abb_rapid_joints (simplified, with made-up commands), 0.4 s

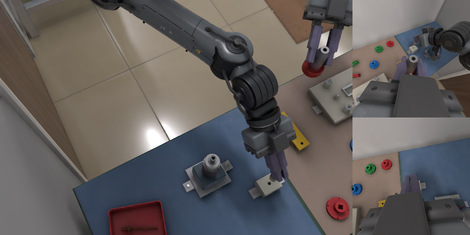R joints 14 -5 -32 69 26 -41 8, 609 -46 127, 71 0 -71, 1 -100 0, 4. L joints -9 24 -12 118 -38 -34 30, 463 112 260, 63 -53 -56, -64 -77 0, 24. Torso joints 601. Camera 697 -345 914, -36 19 -91, 47 88 0
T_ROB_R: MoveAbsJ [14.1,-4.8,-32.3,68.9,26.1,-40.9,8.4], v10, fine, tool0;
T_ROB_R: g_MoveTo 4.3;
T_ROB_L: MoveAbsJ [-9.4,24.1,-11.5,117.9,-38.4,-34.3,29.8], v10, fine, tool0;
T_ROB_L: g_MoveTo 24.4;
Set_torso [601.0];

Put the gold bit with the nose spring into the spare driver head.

T_ROB_R: MoveAbsJ [10.0,0.7,-33.5,88.8,31.3,-53.9,2.3], v300, fine, tool0;
T_ROB_R: g_MoveTo 0.1;
T_ROB_L: MoveAbsJ [-9.4,24.1,-11.5,118.0,-38.3,-34.4,29.8], v10, fine, tool0;
T_ROB_L: g_MoveTo 0.0;
